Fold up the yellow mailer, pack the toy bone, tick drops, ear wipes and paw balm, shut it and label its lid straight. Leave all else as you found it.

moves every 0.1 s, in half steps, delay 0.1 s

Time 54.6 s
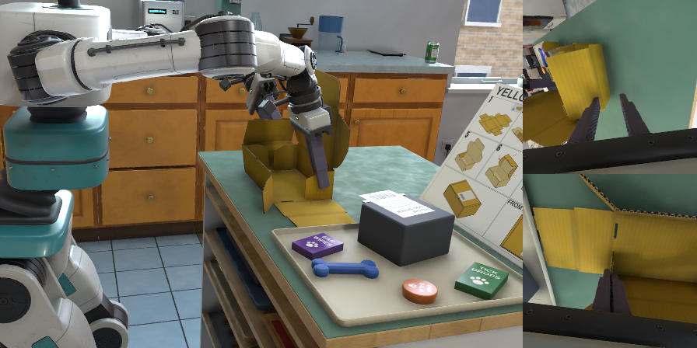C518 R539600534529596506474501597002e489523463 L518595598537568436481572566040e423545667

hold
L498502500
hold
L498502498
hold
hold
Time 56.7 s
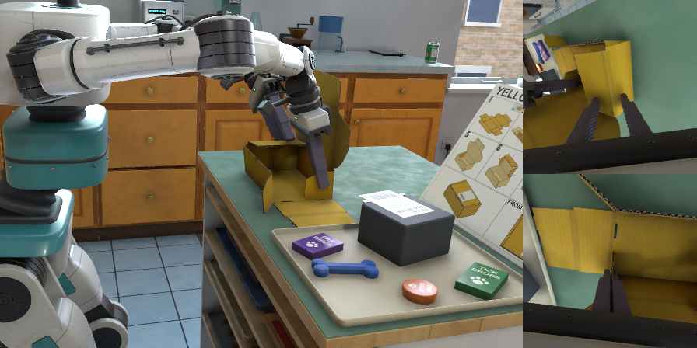C518 R539600534530595507475501597002e489523463 L522592581541572444478567571044e433538661

hold
hold
hold
L505506493515500504500
L505512491529498506497
L505516491535496507496
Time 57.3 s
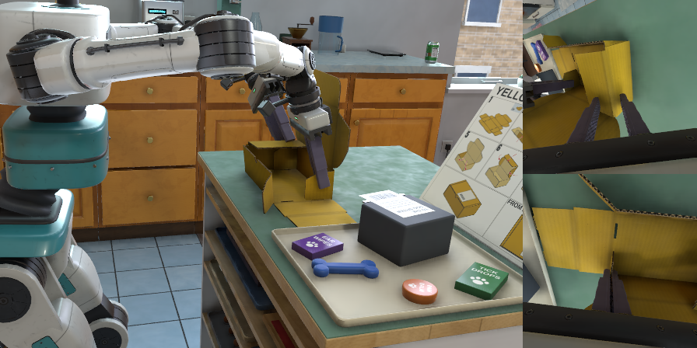C518 R539600534530595507475501597002e489523462 L522592581540575448477564574041e434536660

L505518491535498507500
R499524496 L505520491534500509500
L505522491534500511500
L503528493534500513500
L503532495532500512495
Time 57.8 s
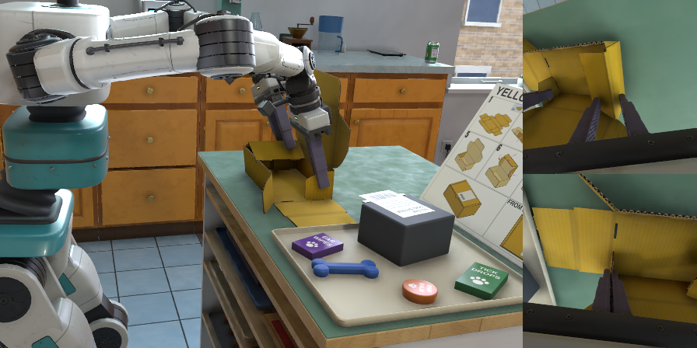C518 R539600534530595507474501597002e489523463 L522595580535591477472533590038e446525648

L504536497528500510500
L503540495523500509495
L502542498521500507500
L502544498515502506486
L500538502507502505500
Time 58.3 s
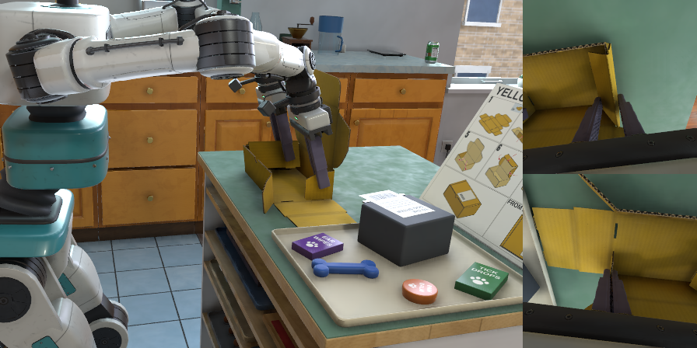C518 R540600534530595507474501597002e489523463 L522601581527596504469504595032e456522633

L500530500500502502490
L498526502498502502490
L499524504496502503491e497504507
L500522502496502503492
L500520500
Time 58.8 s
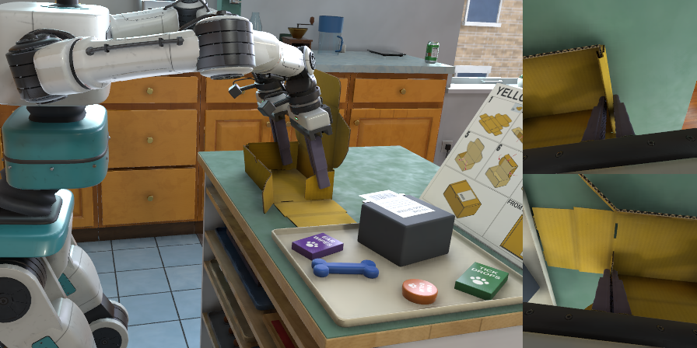C518 R540600534530595507474501597002e489524463 L521604583526596508470500595013e456522632

R499524496 L500520500
hold
L500518500498500502496
hold
hold
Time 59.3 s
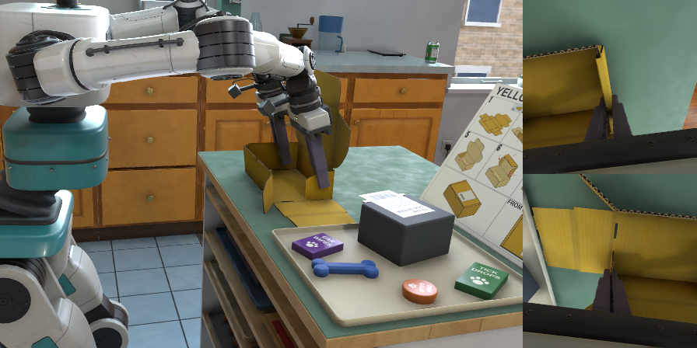C518 R540600534530595507474501597002e489524463 L521604583526596508470501595009e456522633

hold
hold
hold
hold
hold
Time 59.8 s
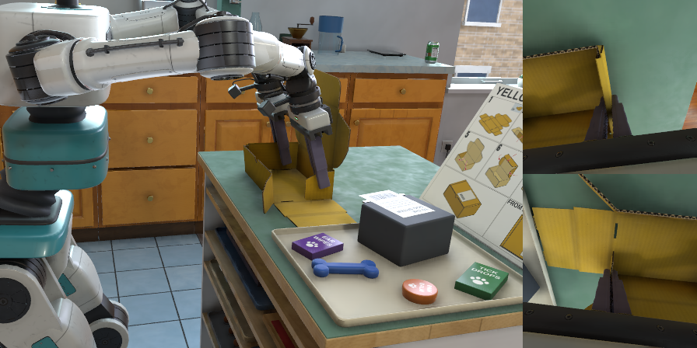C518 R540600534530595507474501597002e489524463 L521604583526596508469501595009e456522633

R504504501500500500500
hold
hold
R502504500 L500518498498502502500
R502502500500500500500
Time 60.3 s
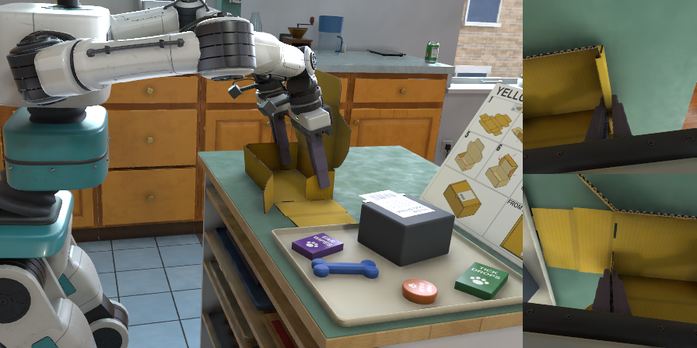C518 R540600534529595507475501597002e489524462 L521604583526596508469500595009e456522633

hold
hold
hold
hold
R502502500500500500512
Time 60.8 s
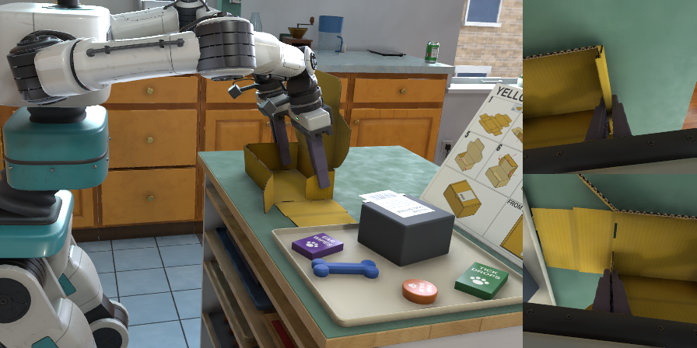C518 R540600534529595507475500597002e489524462 L521604583526596508469500595009e456522632

hold
hold
hold
hold
hold
R500506500498500500512
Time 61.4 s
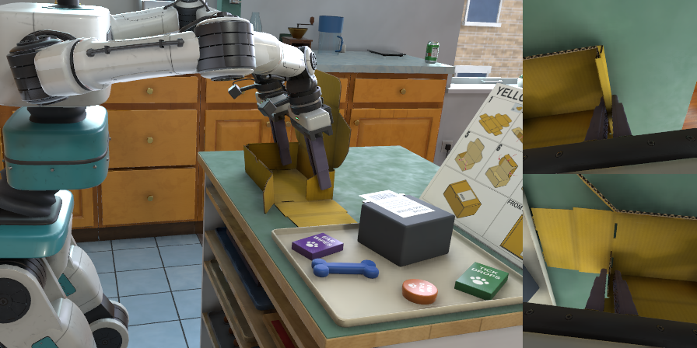C518 R540600534529595507475500597014e489524462 L521604583526596508469500595009e456522632

R498514498496500501500
R492502497494498501500
R485472496
R482444499500498498500
R478436501504498497500
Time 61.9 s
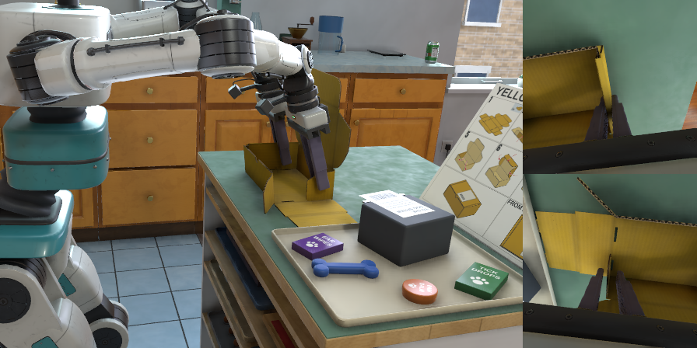C518 R538599534529595505474503596026e489522462 L521604583526596508469500595009e456522632

R468446515507492495496
R454462533515482490500
R445478550522472483489
R438490561527466478500
R431496568529462476494
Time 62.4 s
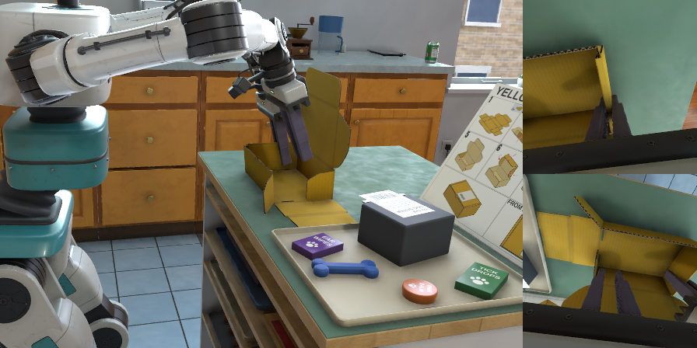C518 R527586540537591519461496592015e485518454 L521604583526596508469500595009e456522632

R427496569531460475500
R431496570531460477493e494526473
R437498570529462480500
R449502570526464484500
R470508571523466489500
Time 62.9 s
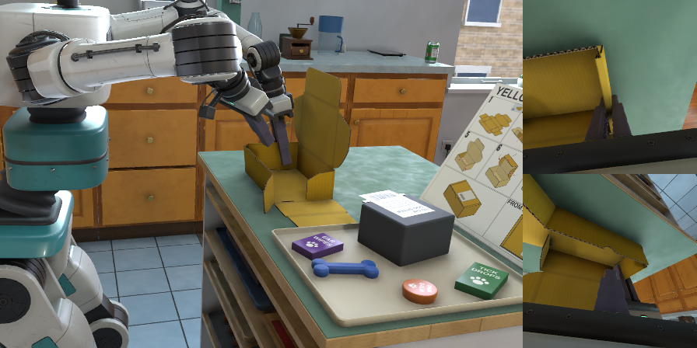C518 R508584559542571556429486570000e484524447 L521604583526596508469500595009e456522632

R486514571517468492500
R496518567515470492500
R501522550511478494500
R503526524506490499500
R505526505
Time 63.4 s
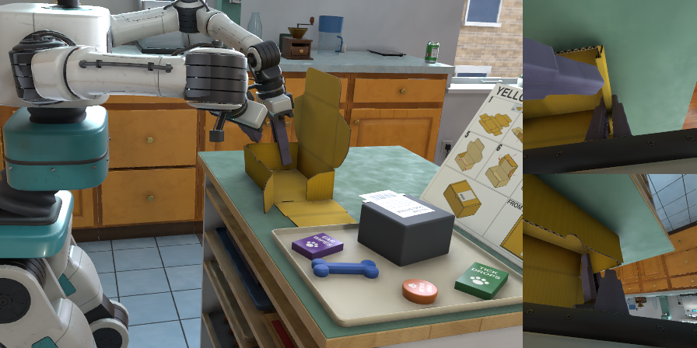C518 R503587577529558577412484545000e487534451 L521604583526596508469500595009e456522632

R504530497
R505538495
R505548493
R507556491
R507566491
